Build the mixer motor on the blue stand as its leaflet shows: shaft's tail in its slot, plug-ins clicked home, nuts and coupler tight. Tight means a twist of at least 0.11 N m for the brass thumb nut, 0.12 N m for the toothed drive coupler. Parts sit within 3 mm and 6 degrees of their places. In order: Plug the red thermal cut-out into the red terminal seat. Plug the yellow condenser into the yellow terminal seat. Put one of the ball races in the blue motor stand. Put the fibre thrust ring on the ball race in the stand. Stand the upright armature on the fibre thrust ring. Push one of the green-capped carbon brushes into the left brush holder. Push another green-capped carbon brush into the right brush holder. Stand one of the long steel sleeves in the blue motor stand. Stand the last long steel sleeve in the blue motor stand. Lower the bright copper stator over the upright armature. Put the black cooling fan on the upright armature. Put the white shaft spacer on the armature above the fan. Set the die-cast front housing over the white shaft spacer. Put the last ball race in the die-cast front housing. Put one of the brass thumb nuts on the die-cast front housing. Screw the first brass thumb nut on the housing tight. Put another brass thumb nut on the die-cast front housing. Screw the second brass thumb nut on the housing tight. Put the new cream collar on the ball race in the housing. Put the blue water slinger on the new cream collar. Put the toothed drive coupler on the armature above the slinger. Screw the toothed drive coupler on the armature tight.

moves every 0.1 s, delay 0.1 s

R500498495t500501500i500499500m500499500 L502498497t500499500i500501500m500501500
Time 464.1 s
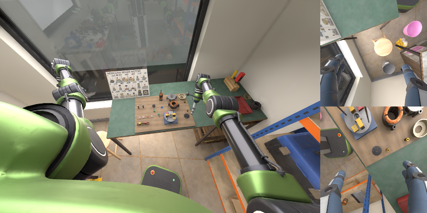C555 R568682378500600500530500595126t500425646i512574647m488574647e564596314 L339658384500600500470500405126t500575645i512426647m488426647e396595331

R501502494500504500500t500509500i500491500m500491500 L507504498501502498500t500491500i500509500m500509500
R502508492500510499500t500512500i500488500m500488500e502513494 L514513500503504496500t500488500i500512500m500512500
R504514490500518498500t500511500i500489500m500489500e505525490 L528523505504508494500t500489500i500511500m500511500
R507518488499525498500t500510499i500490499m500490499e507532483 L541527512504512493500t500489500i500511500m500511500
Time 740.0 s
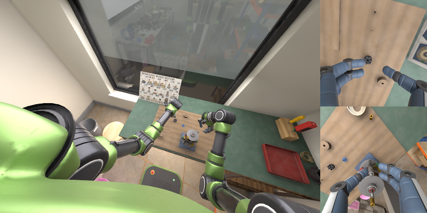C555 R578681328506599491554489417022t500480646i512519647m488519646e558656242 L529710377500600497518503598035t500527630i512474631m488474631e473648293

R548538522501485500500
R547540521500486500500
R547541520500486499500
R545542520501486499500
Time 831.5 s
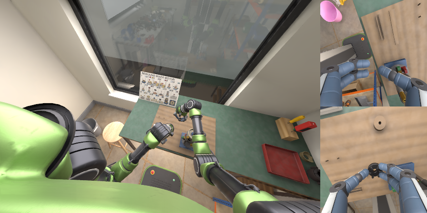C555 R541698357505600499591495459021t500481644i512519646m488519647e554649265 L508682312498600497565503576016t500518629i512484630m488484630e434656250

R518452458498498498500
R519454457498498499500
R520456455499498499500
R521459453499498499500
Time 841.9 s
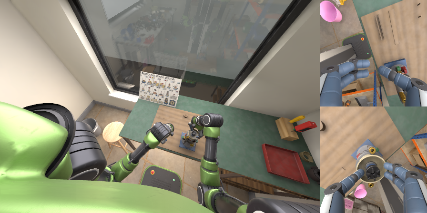C555 R558679318510599487562484423044t500470646i512531647m488531647e554657234 L508682312498600497565503576016t500518629i512484630m488484630e434656250

R511501479500464501500
R514502493499470501500
R508501506499494500500
R500501512500519500500
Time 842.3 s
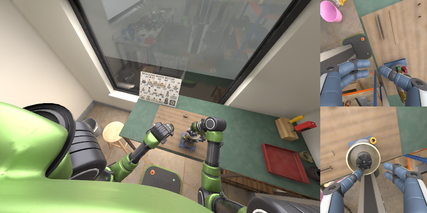C555 R559679312514599493588484455046t500468645i512531647m488531647e554657231 L508682312498600498565503576016t500518629i512484630m488484630e434656251

R497500513500537500500
R501499513501544500500
R507500509501547500500t500503500
R512500503501547500500t500504500
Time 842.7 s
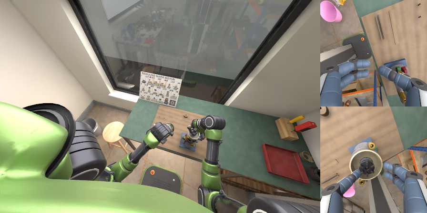C555 R560679316511599489570484431049t500465645i512531647m488531647e555657232 L508682312498600497565503576016t500518629i512484630m488484630e435656250

R514500494500547500500t500505500
R513499490500541499500t500506500
R512499496500517499500t500507500
R510498504501494499500
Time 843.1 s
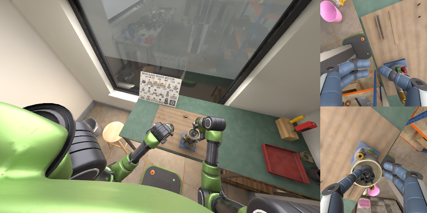C555 R563679316504599484525484404049t500465646i512531647m488531647e554657229 L508682312498600497565503576016t500518629i512484630m488484630e434656250

R506498507501486500500t500505499
Rt500500499
R501499502t500498500
R500499500t500497500
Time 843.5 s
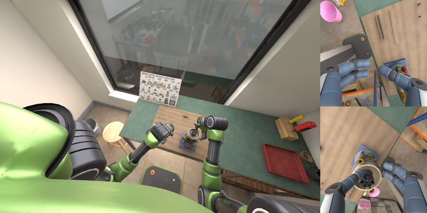C555 R566679318505599485531485406043t500471645i512531647m488531647e554657232 L508682312498600497565503576016t500518629i512484630m488484630e434656250

hold
hold
hold
hold
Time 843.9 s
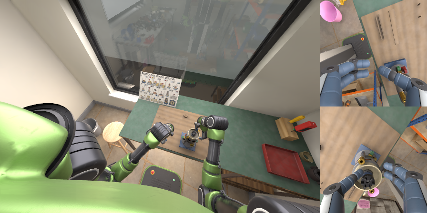C555 R566679318505599485532485406046t500468645i512531647m488531647e554657232 L508682312498600497565503576016t500518629i512484630m488484630e434656250

R499500499
hold
hold
R497499499500498499500
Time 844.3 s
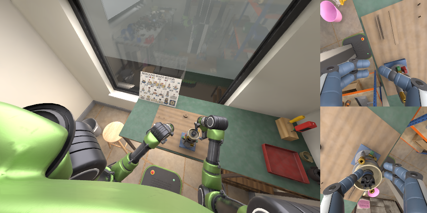C555 R566679318505599485532485406046t500468645i512531647m488531647e554657232 L508682312498600497565503576016t500518629i512484630m488484630e434656250

R489499505500488499500
R479499509500476500500
R473499502500467500500
R473500490500464500500
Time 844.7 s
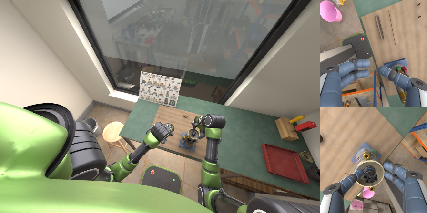C555 R561679320508599486547484413046t500468645i512531647m488531647e554657234 L508682312498600497565503576016t500518629i512484630m488484630e434656250

R484500476500463500500
R498500471500464501500
R510500479500464501500
R515501492499468501500
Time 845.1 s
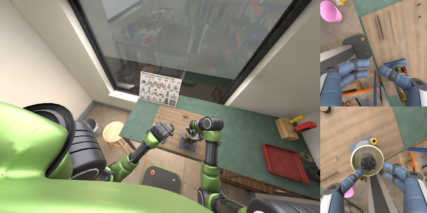C555 R557679313513599491580484442046t500468645i512531647m488531647e554657230 L508682312498600497565503576016t500518629i512484630m488484630e434656250

R509501505499491500500
R500501512499517500500
R497501513500537500500
R500500513501544500500
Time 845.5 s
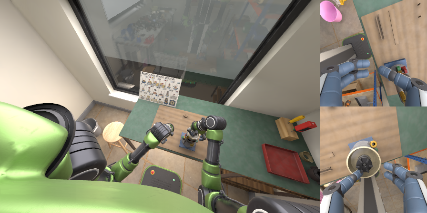C555 R559679314513599491583484447047t500467645i512531647m488531647e554657232 L508682312498600497565503576016t500518629i512484630m488484630e434656250

R506500508501547500500
R511500503501547499500
R514500495500547499500t500503500
R514500490501543499500t500505500
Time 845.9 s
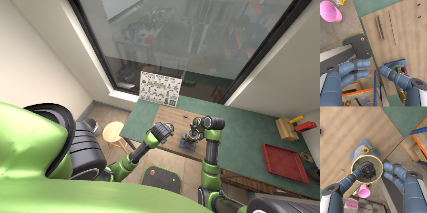C555 R561679317507599486544484412050t500464646i512531647m488531647e554657231 L508682312498600497565503576016t500518629i512484630m488484630e435656250

R513499494501520500500t500507500
R509498504500493500500
R497498513500474500500t500506499
R483498517500466499500t500504499
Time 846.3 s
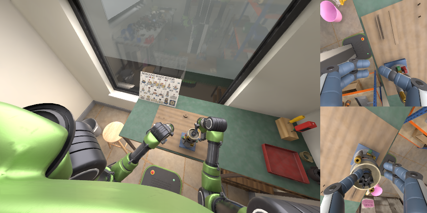C555 R565679317504599485528484405045t500469646i512531647m488531647e554657230 L508682312498600498565503576016t500518629i512484630m488484630e434656250

R474499506500464500500t500499500
R472499491500463500500
R484500476500463500500t500497500
R497500470500464500500t500498500
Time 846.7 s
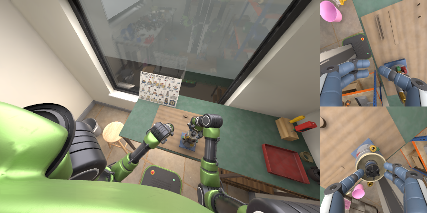C555 R557679317511599488565484426045t500469645i512531647m488531647e554657233 L508682312498600497565503576016t500518629i512484630m488484630e434656250

R510501478500464501500
R515501492500468501500
R509501505500491501500
R501501512499517500500
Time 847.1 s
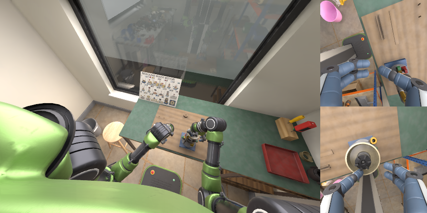C555 R560679312515599494589484457046t500468645i512531647m488531647e554657231 L508682312498600498565503576016t500518629i512484630m488484630e434656251

R497500514499537500500
R499499513500544500500
R506500509501547499500
R511500503501547499500t500503500
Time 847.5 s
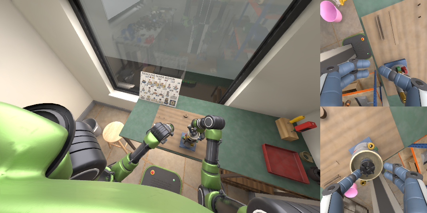C555 R560679316511599488566484427049t500465646i512531647m488531647e555657232 L508682312498600497565503576016t500518629i512484630m488484630e435656250

R514500495501547499500t500504500
R514500490501543500500t500506500
R513499495501520500500t500507499
R509498504500493500500t500508499
